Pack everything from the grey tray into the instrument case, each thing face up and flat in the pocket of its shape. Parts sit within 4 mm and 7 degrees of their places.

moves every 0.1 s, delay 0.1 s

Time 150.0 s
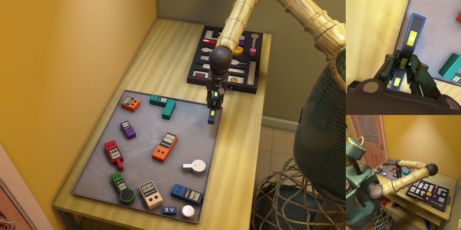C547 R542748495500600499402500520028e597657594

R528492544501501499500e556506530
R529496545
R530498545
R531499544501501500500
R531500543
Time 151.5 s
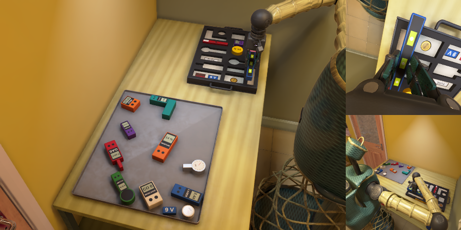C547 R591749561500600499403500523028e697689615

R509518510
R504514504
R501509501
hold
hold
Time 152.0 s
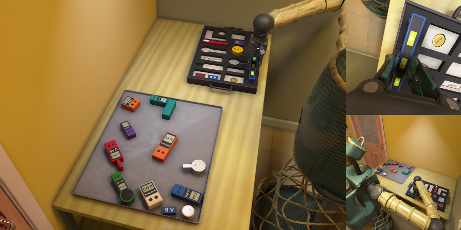C547 R595757565501600500403501523028e705695613

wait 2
R500500499
R499502498
R499503498500500501500
R499503498
R500504499
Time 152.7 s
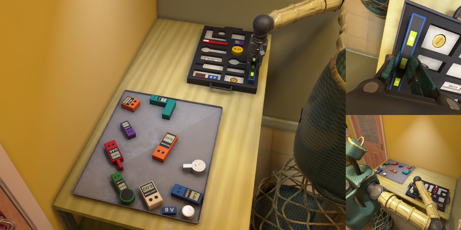C547 R595758564500600500403500523028e705695613

R500504500
R500504500
R500503499
R500504499
R500504499
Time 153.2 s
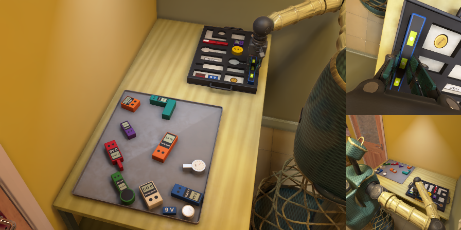C547 R595760564500600499403500523028e705695613

R500504499
hold
hold
hold
R500500500500500500510
R500500500500500500506
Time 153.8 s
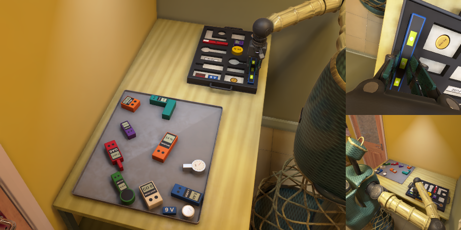C547 R595762564500600499403500523028e705695613

hold
hold
R500496500
R500490499
R494482495
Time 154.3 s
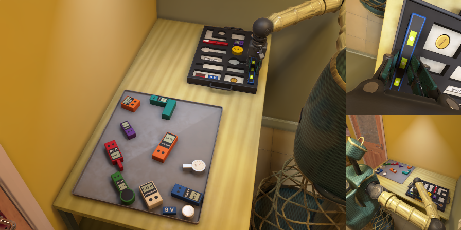C547 R595761564500600499403500523034e705695613

R482476488
R469477481500498500518
R459484475500496500500
R454491471500495500500e432466510
R453495470500494500500
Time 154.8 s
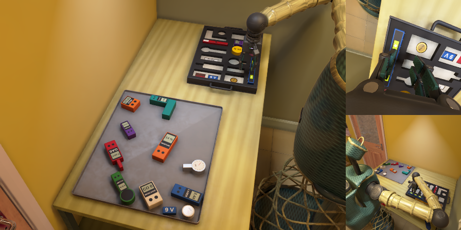C547 R583751557500600500402500521052e687684617

R453497470499492500500
R453498470499492501500
R453499470500492501500
R453500471500492501500
R453500471500492500500e439488487
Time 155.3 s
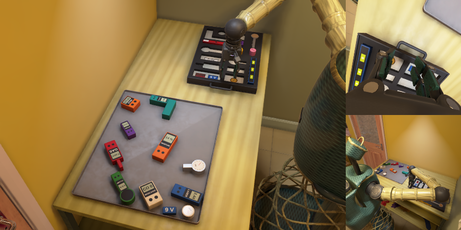C547 R558750541500600500400500507052e649668616

R453499471500492500500
R453500471500492501500
R453500470499492501500
R453500470499492501500
R453500471500492501500
